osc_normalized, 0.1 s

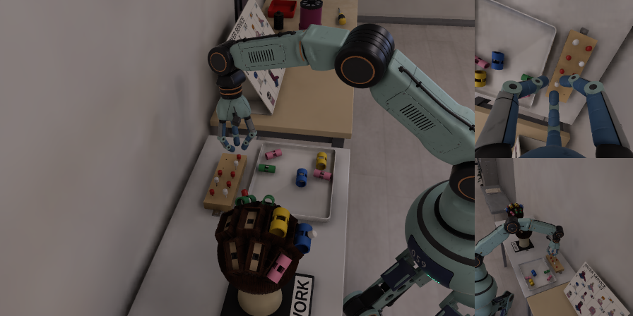R 351 -452 115, 3 19 -98, 64 -75 -12, 22, tips 0 -18 146, 16 10 146, -16 10 146. Base. Camera 738 389 867, -31 -69 -65, -89 46 -5

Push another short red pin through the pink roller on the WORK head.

[-0.043, -0.091, -0.079, -0.066, 0.008, -0.001, 0.70, 0.000, 0.000, 0.000, 0.000, 0.000, 0.000, 0.000, 0.000, 0.000, 0.000, 0.000, 0.000]
